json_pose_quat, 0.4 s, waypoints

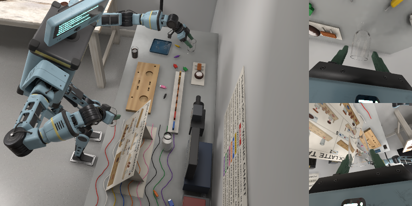R 397 -327 298, 27 60 -75, -91 42 1, 57. L 737 465 100, 66 0 -75, 1 100 0, 72. Base. Camera 688 -1107 1492, -7 59 -80, 99 15 2
{"right": {"position": [0.397, -0.327, 0.298], "rotation": [0.294, -0.503, 0.789, 0.193], "gripper": 0.057}, "left": {"position": [0.737, 0.465, 0.100], "rotation": [0.355, 0.003, 0.935, 0.000], "gripper": 0.072}, "base": [0.000, 0.000, 0.000]}

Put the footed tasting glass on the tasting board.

{"right": {"position": [0.397, -0.327, 0.299], "gripper": 0.052}, "left": {"position": [0.757, 0.465, 0.078], "rotation": [0.357, 0.004, 0.934, 0.000]}}
